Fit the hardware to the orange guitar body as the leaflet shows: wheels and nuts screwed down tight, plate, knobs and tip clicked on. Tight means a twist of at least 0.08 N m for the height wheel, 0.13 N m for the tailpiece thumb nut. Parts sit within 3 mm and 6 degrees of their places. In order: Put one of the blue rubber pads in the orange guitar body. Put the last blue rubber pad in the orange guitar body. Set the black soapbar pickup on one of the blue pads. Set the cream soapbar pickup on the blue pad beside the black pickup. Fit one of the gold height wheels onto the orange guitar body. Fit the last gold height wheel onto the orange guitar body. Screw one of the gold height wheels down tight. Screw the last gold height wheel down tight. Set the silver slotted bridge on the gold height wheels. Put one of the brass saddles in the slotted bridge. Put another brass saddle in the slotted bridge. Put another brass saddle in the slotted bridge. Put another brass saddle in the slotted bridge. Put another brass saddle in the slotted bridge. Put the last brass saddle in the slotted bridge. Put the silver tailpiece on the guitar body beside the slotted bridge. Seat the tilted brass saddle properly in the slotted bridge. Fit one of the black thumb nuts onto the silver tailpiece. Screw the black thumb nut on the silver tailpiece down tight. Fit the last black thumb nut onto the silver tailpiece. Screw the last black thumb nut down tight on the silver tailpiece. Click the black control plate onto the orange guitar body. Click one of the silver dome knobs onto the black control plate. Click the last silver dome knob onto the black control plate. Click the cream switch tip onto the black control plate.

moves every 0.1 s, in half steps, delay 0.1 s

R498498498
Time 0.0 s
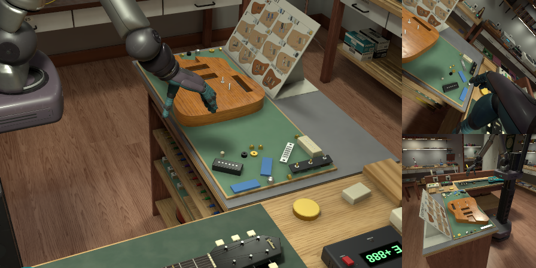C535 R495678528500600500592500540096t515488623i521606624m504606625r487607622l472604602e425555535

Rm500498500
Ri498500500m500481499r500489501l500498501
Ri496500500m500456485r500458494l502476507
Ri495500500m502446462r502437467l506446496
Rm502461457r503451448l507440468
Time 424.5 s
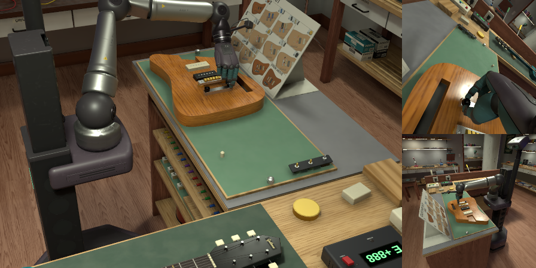C535 R528722638500600499525499403004t512533624i516559625m507545563r490543556l478541551e433658645

R498498498500502500500t511522491
hold
hold
R498498498500514500500e509514509
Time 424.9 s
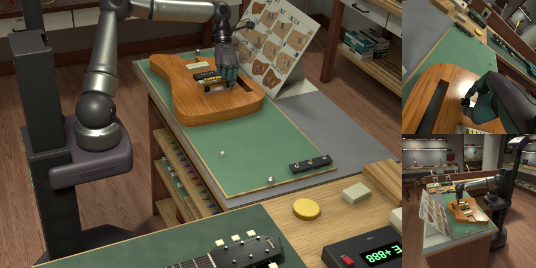C535 R528722638500600499522499403004t512533623i517559625m507545563r490543556l478541551e433659645

R496498498500526500500
R496498498500536500500
R496498498502536500500t512522492
R498498498502526500500
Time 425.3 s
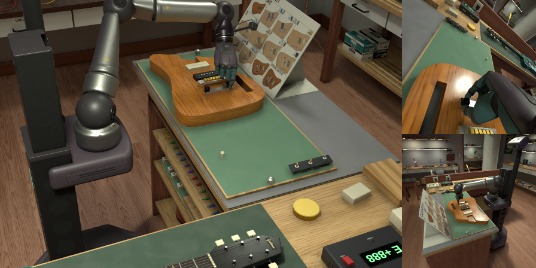C535 R528722638500600498508498400003t513534623i516560625m507545563r490543556l478541551e436661646

hold
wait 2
Rt508516494i502484494
Rt503505499i501494499
Rt500499500i500501500
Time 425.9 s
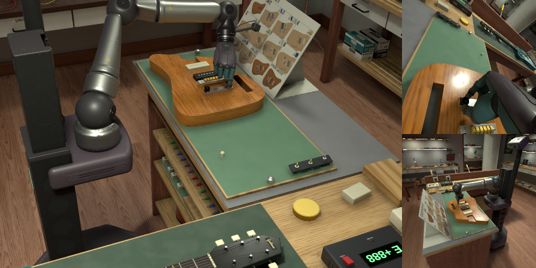C535 R527722638500600499500499400003t514534623i516559625m507545563r490543556l478541551e438663647

Rt500497500i500503500
R502498498t501496500i500504500
Ri500503500
Rt501497500m500500501r500500501l500500501
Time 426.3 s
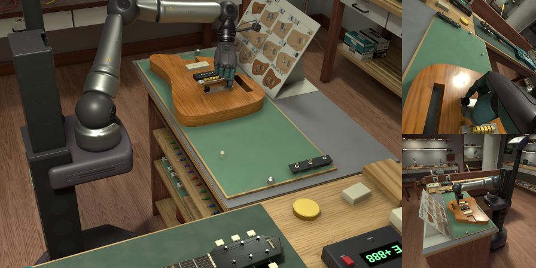C535 R528722638500600499500499400009t514530624i516564626m507545563r490543556l478541551e439663647

Rm500499505r500497503l500499503
R500496498i499501500m500500506r500498506l501497504
R500480498i499501500r500500504l501498505
R500464496m499501504r500500503
R500464496t501499501m499500502r500500502
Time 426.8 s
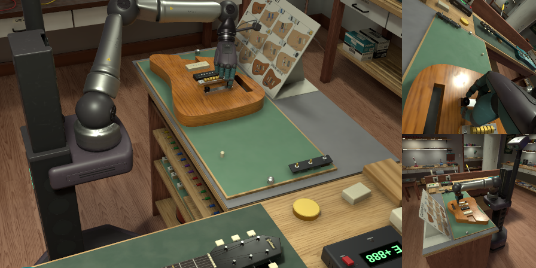C535 R528721638500600499500499400012t514528624i515566626m507545569r490541561l479539555e439663647

Rm500500502r500500502l500500502
Rm500500502r500500502
Rr500500502l500500502
Rm500500502
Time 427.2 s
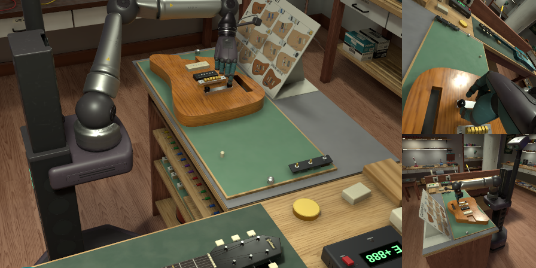C535 R528717638500600499500499400013t515527625i515566626m506545572r490541564l478539558e439661646

Rr500499501
R504494485500496500500t500504499i500496499m500499502r500499501
R518488466500486500500t500511497i501489497m500499499r500500499l501500499
R536484433500470500500t500505499i500496499m500499501r500500501l501500500
R557486403500450500500t501510497i502491497m500500498r500500499l500501499
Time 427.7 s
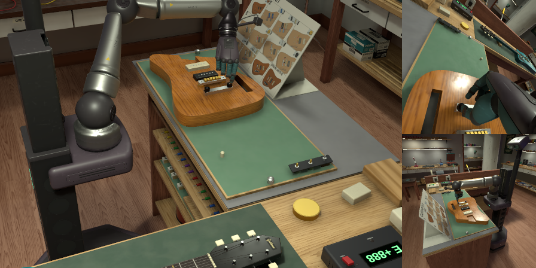C535 R530716635500600499504499400003t515534623i516559624m506544573r490540565l479539559e439661645

R570490379500432500500t500497502i499504502m500500501r500500501l500500501
R577496366498418498500t500502500i500498500m499500500r500500499l500501500
R580500362498410498500t500494502i499506502m500500502r500500501l500500501
R580504360498402498500m500500501
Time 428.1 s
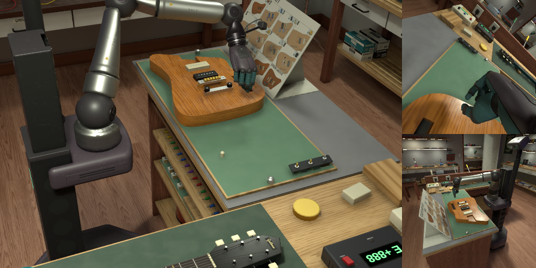C535 R542714616500600499542499409001t515535623i516558624m506544573r490540565l479540559e440652637

R578508364500402498500t499496501
R573508372500404496500
R567508383500410496500e549446367
R562506392499418494500e552464377
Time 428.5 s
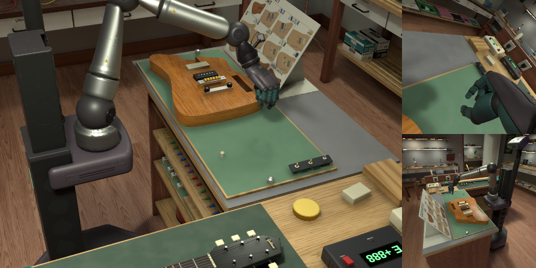C535 R556716594500600499584499446007t515531624i516562625m506544574r490540566l478539560e445639618

R558504396499424494500e557480388
R558504398502428496500e564494394
R559506400502432496500e572504397
R558508398502434496500e578516394
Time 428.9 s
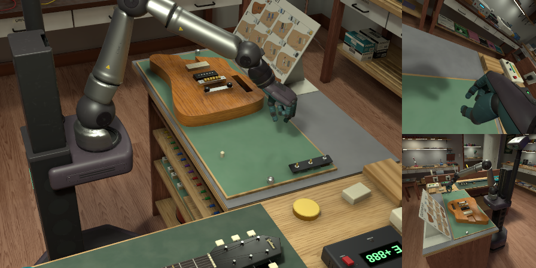C535 R566717577501600499599499488007t515531624i516562625m506544574r490540566l478539560e455634599

R562510396502434496500
R567512387503434496500
R567518385503440496500
R558522396503456496500
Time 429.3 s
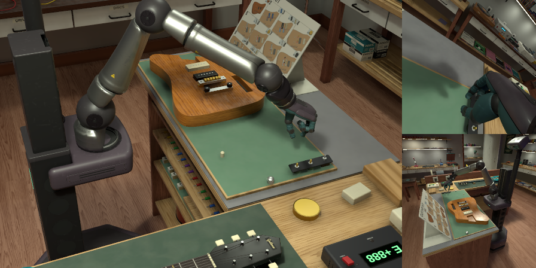C535 R577719559503600500597498525007t515531624i516562625m506544574r490540566l478539560e470638581

R543522422502474498500
R523514457
hold
hold
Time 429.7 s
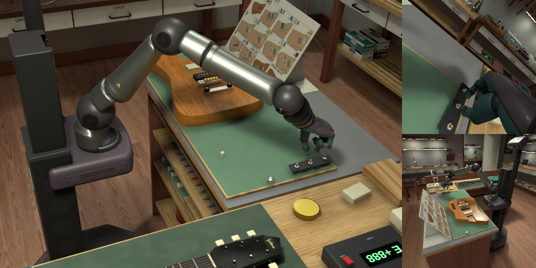C535 R584723547503600501592497540007t515531624i516562625m506544574r490540566l478539560e482647568

hold
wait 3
R498498504
hold
hold
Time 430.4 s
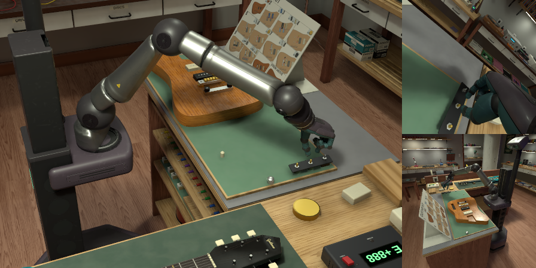C535 R585723547504600501592496540007t515531624i516562625m506544574r490540566l478539560e482648568

hold
R496516500
R496536498502500498500
R496546498
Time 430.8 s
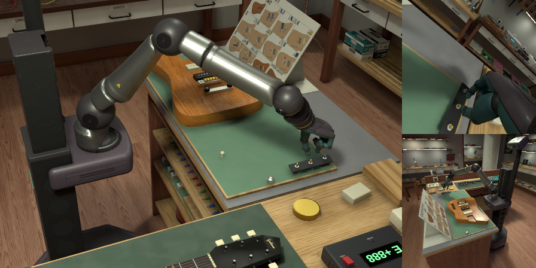C535 R584724547504600501592496540007t515531624i516562625m506544574r490540566l478539560e482648568

R498542496
R498524498500502500500
R498512500
hold
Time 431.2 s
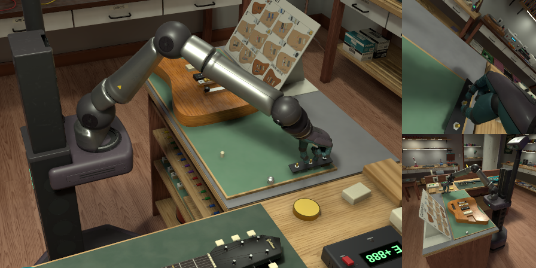C535 R584731547504600502592495539007t515531624i516562625m506544574r490540566l478539560e483649566

hold
hold
R498498498t501500500
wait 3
Rt500505500i500495500
hold
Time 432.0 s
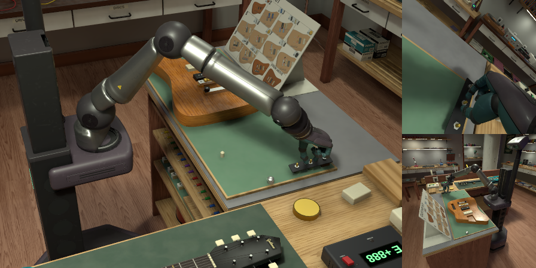C535 R584731547504600502592496539007t515531624i516562625m506544574r490540566l478539560e483649567

Rt500505500i501495500
Rt500505500i501495500
Rt500504500i501495500
Rt499500500i500495500
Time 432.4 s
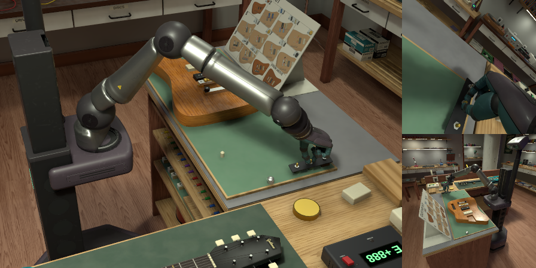C535 R584731547504600502592496539000t515537625i516556626m506544574r490540566l478539560e483649567

Rt500503499i500497499
Rt501508497i501493497m500500498r500500498l501500498
Rt501510497i502491496m500500497r500500497
Rt501511497i501493497m500500497r500500497l501500497
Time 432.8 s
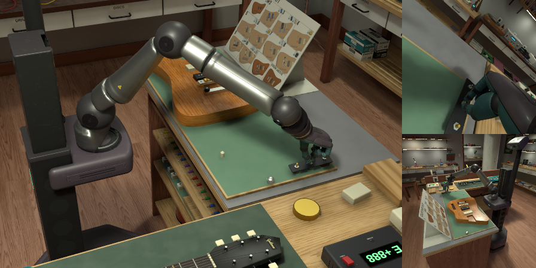C535 R584731547504600502592496539000t515537625i516553626m506544573r490540565l479539559e483649567

Rt501510497i501495497m500500497r500500497
Rm500500497r500500497l500500498
Ri501494497m500500497r500500497l500500498
hold
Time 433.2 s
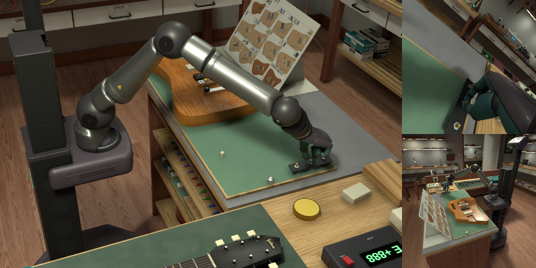C535 R584731547504600502592496539000t515538624i517554626m506544569r490540561l479539556e483649567

Ri501492497m500500497r500500497l500501498
R495488509500498500500
R489474524500494498500m500500497r500501498l500501498
R478458549498484498500
R463452577498472498500m500501497r499501499l500501498e463466531
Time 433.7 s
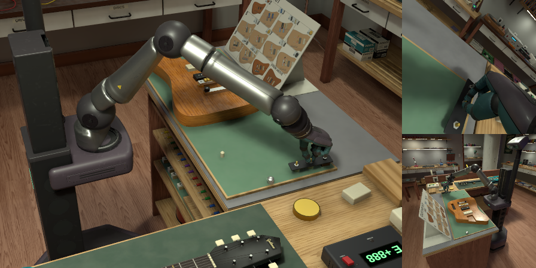C535 R584730548504600502592496540000t515538624i516555625m506544566r490540558l479540553e483648567

R454452600496460497500
R447456613496452497500r500501499l500501499
R446462619495446495500
R444468621495440495500
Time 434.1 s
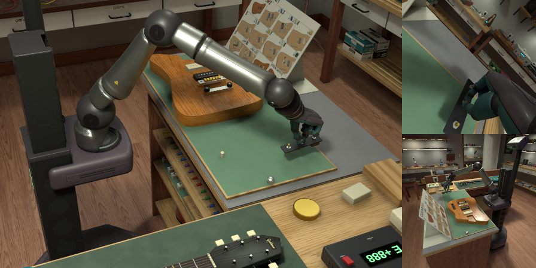C535 R577722563506600501582495558000t515538624i516555625m506545563r490541557l478542551e476642572

R444474621497436494500r499501499
R444476621497434494500
R444478621497432492500
R442480624497430492500
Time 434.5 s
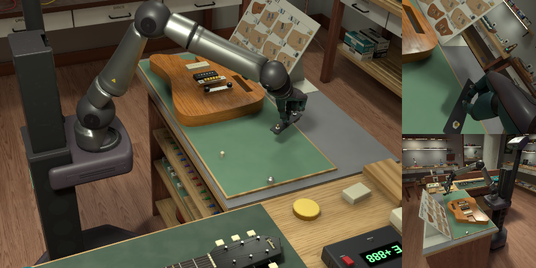C535 R568718583509600501556494583000t515538624i516555625m506545563r490542556l478542551e469638574

R442482622499430492500
R442484622499430492500
R444484621501432492500e501500524
R444488621501434492500
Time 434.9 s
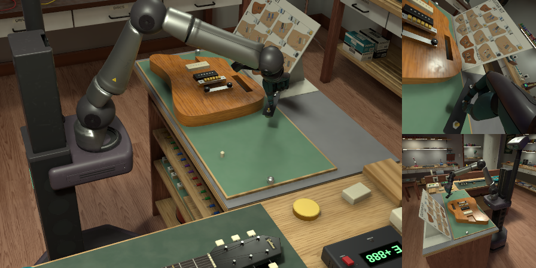C535 R558715604514599503518494598000t515538624i516555625m506545563r489543556l478542551e467637576

R444490621503436494500
R444494621503440494500
R444498620503444496500
R444504620503450496500
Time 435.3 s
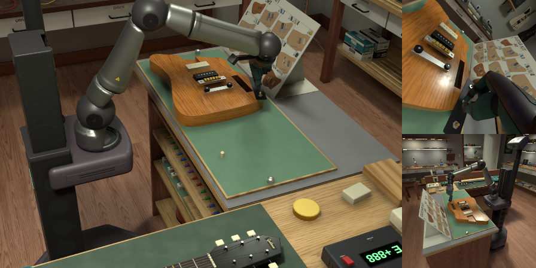C535 R549713625516598510479493598000t515538624i516555625m506545563r489543556l478542551e468637581

R449514609503460496500
R458524590502474498500
R471524560502486498500
hold
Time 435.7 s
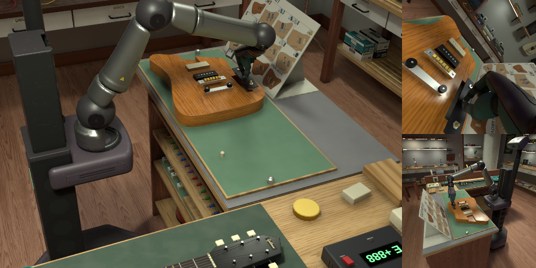C535 R540715644515598515455493589000t515538624i516555625m506545563r489543556l478542551e470639585

R493506509
hold
hold
hold
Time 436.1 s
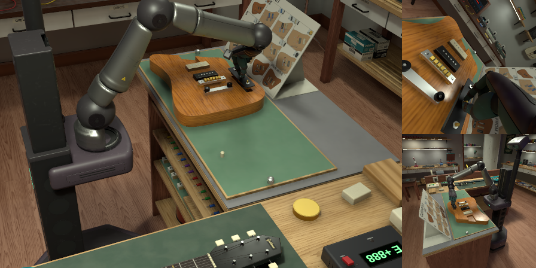C535 R538718649515598516453493588000t515538624i516555625m506545563r489543556l478542551e470639586

hold
hold
R499498494
hold
hold
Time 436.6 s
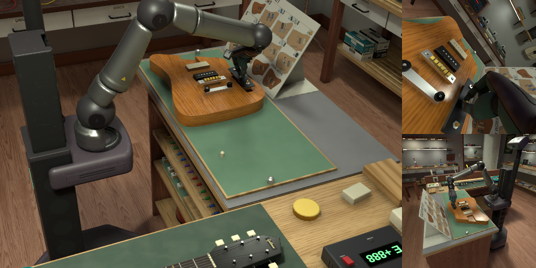C535 R538718648515598516453493588000t515538624i516555625m506545563r489543556l478542551e470639586

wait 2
R502502500496502498500
R504508502494504497500
R504510502
R500510500
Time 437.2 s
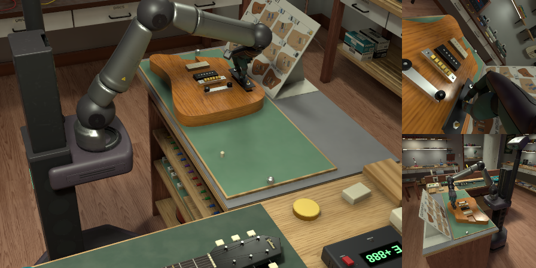C535 R539718648516598514454495589000t515538624i516555625m506545563r489543556l478542551e470639587

R498506498
R496504497
R496500497
R493500495
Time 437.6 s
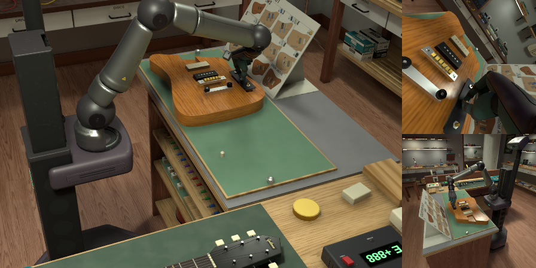C535 R539720648516598513455496589000t515538624i516555625m506545563r489543556l478542551e470639587

R495500495
R497500494
R500500498
R500500502498502504500
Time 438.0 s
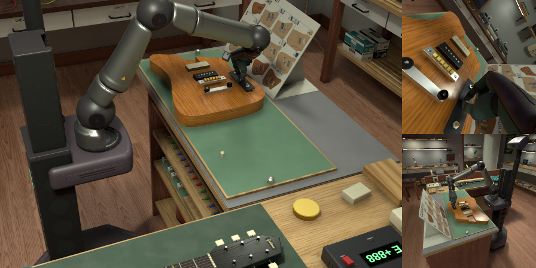C535 R539720648517598513455496589000t515538624i516555626m506545563r489543556l478542551e470639587

R502502504495502511500
R506502503494500517500
R510502503490500521500
R510502501491500523500
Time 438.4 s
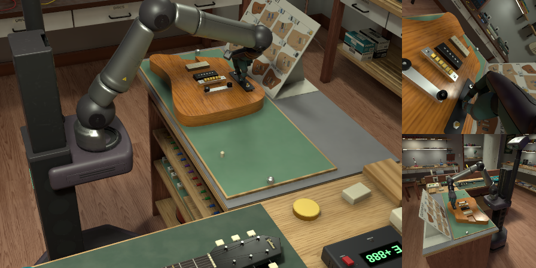C535 R539721648512599511455496589000t515539624i516555626m506545563r489543556l478542551e472641588

R506502501492500517500
R502500500
hold
hold
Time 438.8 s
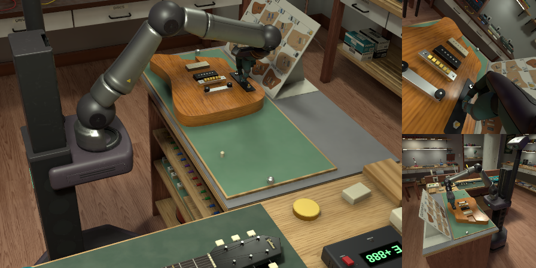C535 R540722649501600506456495590000t515539624i516555626m506545563r489543556l478542551e477645590

hold
R498502498t502509497i502489496
R498506500t502512496i502486495
R498508500t502513495i502485494
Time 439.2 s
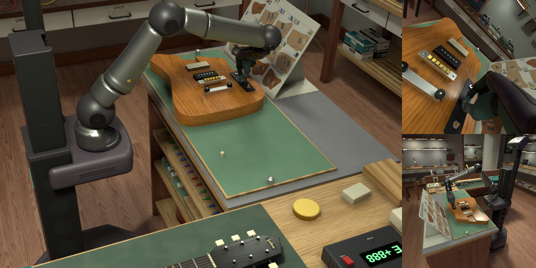C535 R540722649501600506456495590000t515539624i516555625m506545563r489543556l478542551e478645590

R500510500i503485494
R500510498
R498510498
R498512498
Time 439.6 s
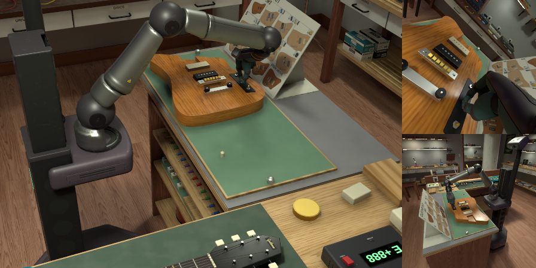C535 R540723649501600506456495590000t516539624i518554626m506545563r489543556l478542551e478645591

R498516498
R498520498
R498524498
R498528498
R498530498
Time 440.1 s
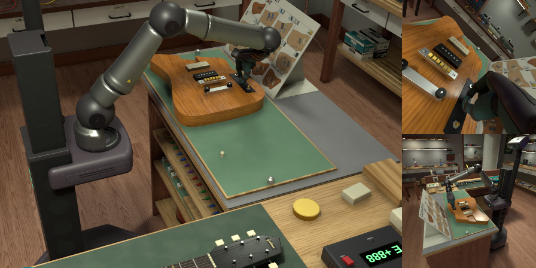C535 R540723649502600506456495590000t516539624i518554626m506545563r489543556l478542551e478645591

R498530498
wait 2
R498520498
R498512498
R498504498
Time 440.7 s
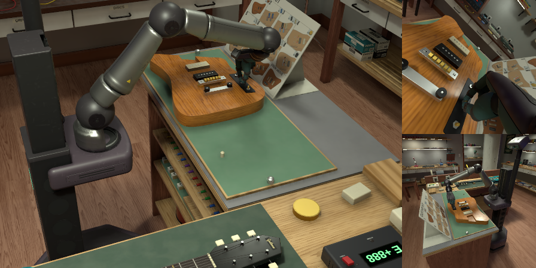C535 R540724649502600506456495590000t516539624i518554625m506545563r489543556l478542551e478645591

R498498498e499500506
R498494498
R498492498
hold
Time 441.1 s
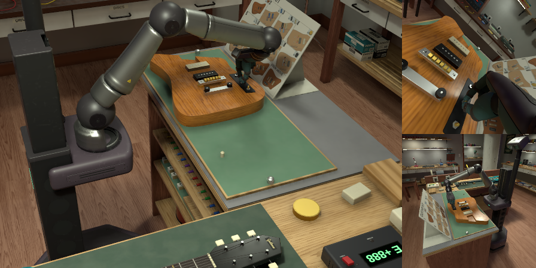C535 R540723649501600506456495590000t516538624i518554625m506545563r489543556l478542551e478645591

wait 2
Rt500507498i500493498
Rt500501500i500501500
Rt500498500i500502500
Rt500496500i500504500
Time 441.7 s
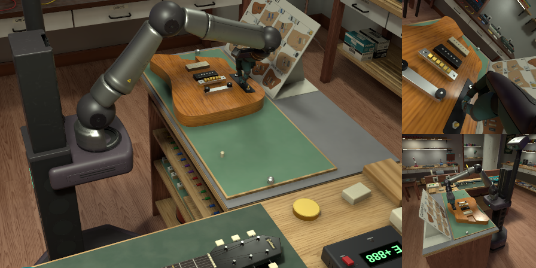C535 R540723649501600506456495590000t515537624i517555626m506545563r489543556l478542551e478645591

Rt500490500i499511500m500500502r500499502l500499501
Rt500489500i498513500m500497504r501497503l501498505
Ri498509500m500500505r500498506l500499503
Rm500500506r500499504l501498503
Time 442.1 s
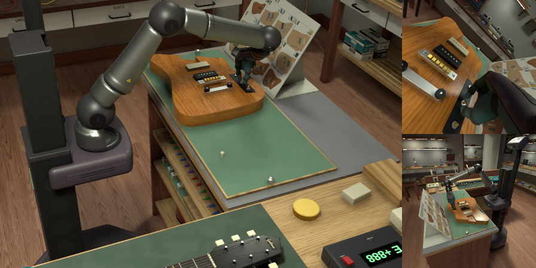C535 R540723649501600506456495590011t515529624i517565626m506544565r490541558l478541553e478645591

Rm500500503r500500503l501498503
Rm500500502r500500502
R497488504500502500500m500500502r500500502
R490468515500504500500r500500502l500500502
